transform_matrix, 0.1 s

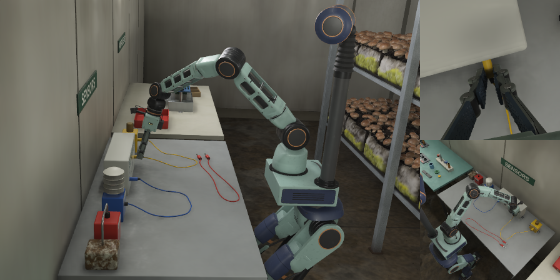R 613 -194 66, 27 0 -96, -1 -100 0, 13. Base. Camera 507 1724 802, -9 -94 -33, -100 7 6
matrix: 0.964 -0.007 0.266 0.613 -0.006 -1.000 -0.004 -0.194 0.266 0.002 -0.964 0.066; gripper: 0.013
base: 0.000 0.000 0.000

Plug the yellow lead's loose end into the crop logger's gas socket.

matrix: 0.964 -0.001 0.266 0.612 -0.001 -1.000 -0.002 -0.193 0.266 0.001 -0.964 0.067; gripper: 0.000
